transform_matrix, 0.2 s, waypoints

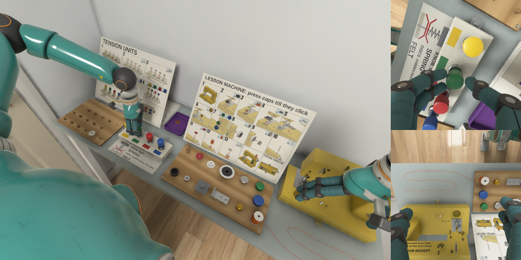R 355 -466 245, 0 0 -100, 0 100 0, 126, tips 0 -75 146, 12 74 147, -12 74 147. L 442 179 73, 0 0 -100, 94 34 0, 26, tips 0 22 146, 12 -21 146, -12 -21 146. Base. Camera 78 -225 656, 61 25 -75, 44 -90 6
right matrix: -1.000 0.001 0.001 0.355 0.001 1.000 0.000 -0.466 -0.001 0.000 -1.000 0.245; gripper: 0.126; thumb: 0.000 -0.075 0.146; index: 0.012 0.074 0.147; middle: -0.012 0.074 0.147
left matrix: -0.341 0.940 0.004 0.442 0.940 0.341 -0.002 0.179 -0.003 0.003 -1.000 0.073; gripper: 0.026; thumb: 0.000 0.022 0.146; index: 0.012 -0.021 0.146; middle: -0.012 -0.021 0.146
base: 0.000 0.000 0.000

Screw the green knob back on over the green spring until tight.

right matrix: -1.000 0.001 0.000 0.355 0.001 1.000 0.000 -0.467 0.000 0.000 -1.000 0.245
left matrix: -0.731 0.683 -0.004 0.441 0.683 0.731 0.002 0.179 0.005 -0.001 -1.000 0.073
